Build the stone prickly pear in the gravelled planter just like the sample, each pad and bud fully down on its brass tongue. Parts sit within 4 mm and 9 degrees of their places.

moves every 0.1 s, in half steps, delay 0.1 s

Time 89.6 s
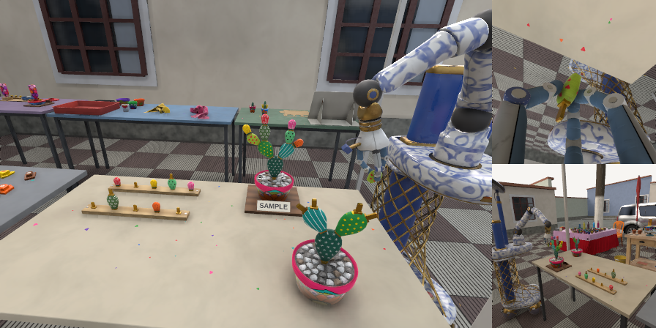C524 R605585417530595494521500598010t500475647i502506642m492503647e656483426

Rt501523488 B537501499
Rt501523488 B533501500
Rt501523489 B529501500
Rt501522489 B525501500
Rt501522489m514483488 B520501500
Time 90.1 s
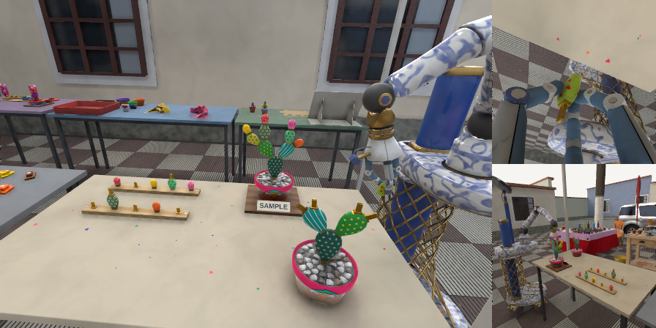C524 R603585400530595494521500598010t500476646i502506642m492504647e654483409

B514501500
B509500500
hold
hold
hold
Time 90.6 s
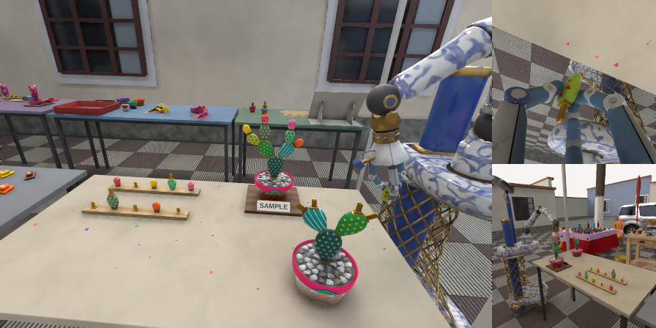C524 R602585396530595494521500598010t500476646i502506642m492504647e654483405

hold
hold
R492482473495502513500
R483466443488504527500
R481460429485504533500
